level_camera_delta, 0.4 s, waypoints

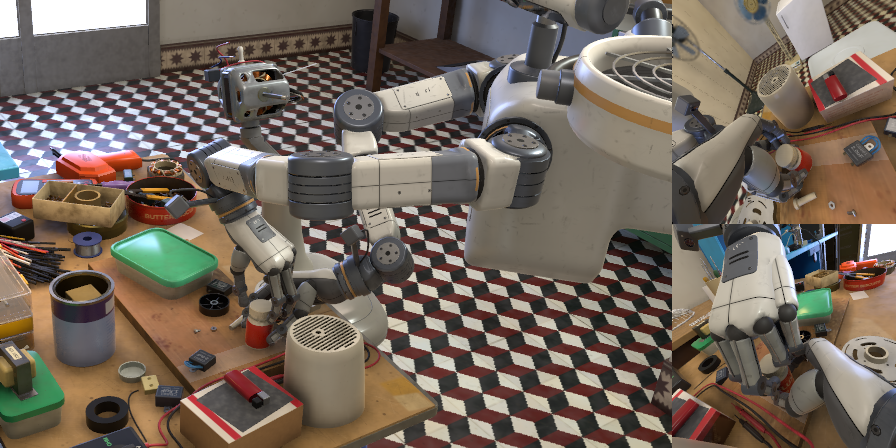R -43 783 1121, -52 60 -61, -75 1 66, 32, tips 14 27 124, 24 74 125, 6 74 125, -10 43 55, -22 42 51. L -51 740 1122, 1 100 -1, -84 1 54, 42, tips 15 -19 124, 24 -76 125, 6 -75 125, -10 -40 66, -22 -39 60. Camera 826, 4 47 88, 100 -9 0

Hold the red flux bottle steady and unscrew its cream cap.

R500500500500500500485t503535485i497481495m500482494r500500500l500500500 L501500500500500500489t500494500i500507500m500507500r500500500l500500499
